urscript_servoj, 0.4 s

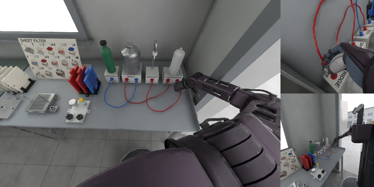R joints 3 71 -26 91 66 -43 -66, 411 -456 879, 23 -55 -80, 41 80 -44, 9, tips 12 25 104, 21 46 106, 5 48 105, -8 36 47, -18 35 43. Torso joints 775. Base. Head -22 56. Camera 116 -31 1483, 51 -21 -83, -38 -93 0
servoj([0.0574, 1.2407, -0.4595, 1.5836, 1.1580, -0.7556, -1.1520])
rq_move(226)
set_thumb([0.012, 0.025, 0.104])
set_index([0.021, 0.046, 0.106])
set_middle([0.005, 0.048, 0.105])
set_ring([-0.008, 0.036, 0.047])
set_little([-0.018, 0.035, 0.043])
set_torso([0.775])
set_base([0.000, 0.000, 0.0000])
set_head([-0.3862, 0.9818])

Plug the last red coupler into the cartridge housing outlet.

servoj([0.1895, 1.1555, -0.5086, 1.4456, 1.2304, -0.8458, -1.4077])
rq_move(255)
set_thumb([0.014, 0.041, 0.100])
set_index([0.018, 0.037, 0.102])
set_middle([0.005, 0.040, 0.101])
set_ring([-0.009, 0.036, 0.047])
set_base([0.000, 0.000, -0.0001])
